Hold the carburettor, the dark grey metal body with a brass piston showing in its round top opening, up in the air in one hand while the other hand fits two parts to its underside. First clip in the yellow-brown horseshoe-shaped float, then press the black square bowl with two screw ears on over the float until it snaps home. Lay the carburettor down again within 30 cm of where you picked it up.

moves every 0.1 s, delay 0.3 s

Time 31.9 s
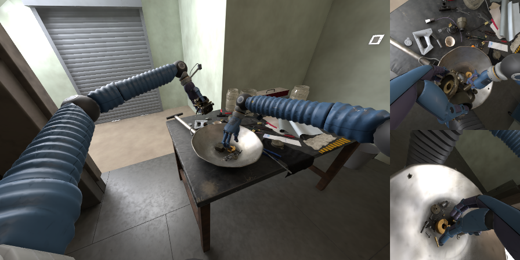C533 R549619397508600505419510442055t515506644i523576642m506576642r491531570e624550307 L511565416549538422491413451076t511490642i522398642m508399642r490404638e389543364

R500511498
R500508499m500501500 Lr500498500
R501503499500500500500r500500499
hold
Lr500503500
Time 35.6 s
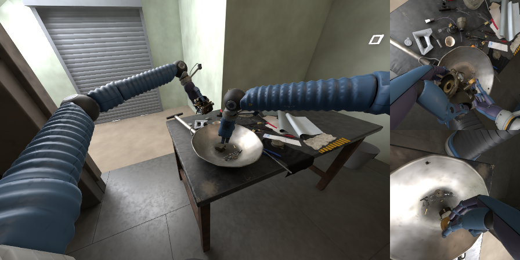C533 R539599395515564575462574445028t516521645i523564642m507564642r491536558e631522297 L511565416549538422490413451076t512489642i522397642m509399641r489401638e389543364

R494490495516491493500t501511501r499500500e498491498
R494490495516490494500t501510501i500495499m500496499 Lt504466495r500504500
R495490495515490494500t501509501i500496499 Lr500508500
R495491496515490494500t501510500i500495499
R495491497515491493500t501514500i499493498m499493498 Lt504466495r500497500
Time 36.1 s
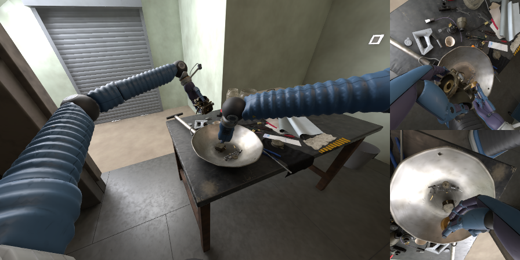C533 R536593394507539592480591463028t515521644i523564642m506564642r491536558e633517294 L511565416549538422490413451076t512489642i522397642m509398641r490401638e389543364

R496491497516491493500t501515500e502504500
R495490496516490494500t501514500e504506499
R495490496515490494500t501512500i500494498m499495498e506509499 Lr500508500
R496490497515490493500t501511500i500495498e505511500
R495490497516490493500t501510500m499496498e507514500 Lr500503500
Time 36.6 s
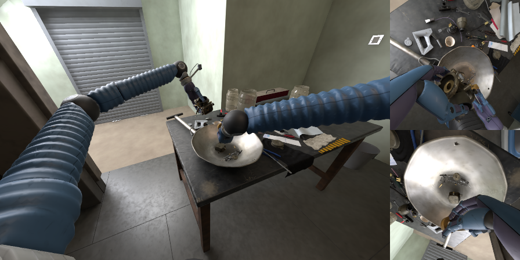C533 R532588394493513599496599487027t515521645i523563642m507563642r490536558e635516292 L511565416549538422490413451076t511489642i522398642m509399641r489402638e389543364

R495490498516490494500t501509501i500496499e507515500 Lt505465495r500496500
R496490498515491494500e507515500
R498493498511493496500m500497499e505512500 Lr500501500
R499495498506496498500t501513500i500494498m500495498e502509501 Lt505466495r500508500
R499497498503498499500t502520499i500491497m499492497
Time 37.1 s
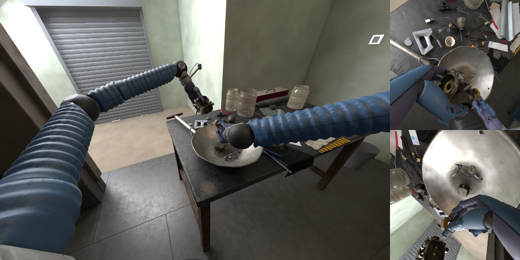C533 R528582393475487596507599515028t515521645i523563642m506563642r490536558e639520290 L511565416549538422491413451076t512489642i522398642m509399641r489403638e389543364

R499496499503499499500t502521499i499490497m499491497 Lt505465495r500499500
R500496498503499499500t502520499i499491497e502511502 Lr500496500
R500497498503498499500t501516500i500493498m499493498e505516501
R500497498503498499500t501512500i500495499m499495498e505517501 Lt504465495r500505500
R499498499503498499500t501508500i500496499m499496498e505524502 Lr500508500
